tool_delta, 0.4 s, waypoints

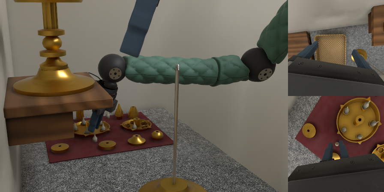R -161 387 998, -32 94 10, 31 0 95, 21. L -13 50 410, -33 93 -13, -2 13 99, 110. Base. Camera 1205, 0 27 96, 100 0 0

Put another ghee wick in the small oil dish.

R490500528 L500500500500500500500 B500500500
